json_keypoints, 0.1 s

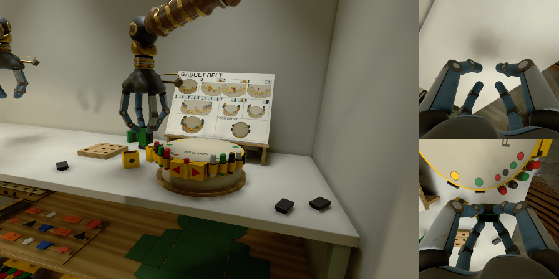R 500 -223 157, 0 0 -100, -75 66 0, 38, tips 0 -29 178, 27 -1 177, 0 29 177, -28 0 177. L 641 518 216, 0 0 -100, 0 -100 0, 50, tips 0 35 179, 34 0 178, 0 -35 179, -35 0 179. Base. Camera -138 -578 303, 95 21 -25, 23 -97 4
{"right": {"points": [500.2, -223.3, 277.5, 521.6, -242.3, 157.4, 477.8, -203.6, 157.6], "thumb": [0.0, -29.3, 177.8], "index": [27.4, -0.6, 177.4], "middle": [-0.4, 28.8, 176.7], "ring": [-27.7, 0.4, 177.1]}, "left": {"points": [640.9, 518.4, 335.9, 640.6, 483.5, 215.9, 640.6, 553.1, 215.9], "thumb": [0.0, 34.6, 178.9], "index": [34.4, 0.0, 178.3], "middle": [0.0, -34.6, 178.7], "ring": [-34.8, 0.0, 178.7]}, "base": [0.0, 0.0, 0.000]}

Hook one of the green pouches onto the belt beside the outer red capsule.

{"right": {"points": [522.0, -241.9, 285.7, 537.8, -256.1, 165.7, 505.0, -227.5, 165.8], "thumb": [0.0, -24.2, 175.7], "index": [20.4, 0.3, 173.9], "middle": [1.6, 22.7, 174.0], "ring": [-21.8, -1.3, 174.1]}, "left": {"points": [640.7, 518.2, 336.0, 640.4, 483.3, 216.1, 640.4, 553.1, 216.0], "index": [34.7, 0.0, 178.5], "middle": [0.0, -34.9, 178.4], "ring": [-35.1, 0.0, 178.5]}}
